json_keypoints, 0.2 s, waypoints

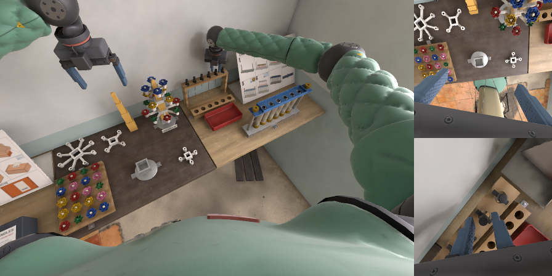R 967 -154 193, 20 -6 -98, -28 -96 0, 28. L 588 253 471, 0 0 -100, 0 -100 0, 110. Base. Camera 135 -5 840, 52 -6 -85, -12 -99 0
{"right": {"points": [942.8, -146.2, 309.9, 973.6, -130.8, 192.4, 959.9, -176.9, 192.7]}, "left": {"points": [588.3, 253.5, 590.6, 588.0, 188.2, 470.8, 588.0, 318.2, 470.5]}, "base": [0.0, 0.0, 0.000]}

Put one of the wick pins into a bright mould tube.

{"right": {"points": [944.1, -146.3, 305.7, 972.1, -143.1, 188.5, 965.4, -165.1, 188.6]}, "left": {"points": [588.3, 253.3, 590.6, 588.2, 188.1, 470.7, 588.1, 318.1, 470.5]}}
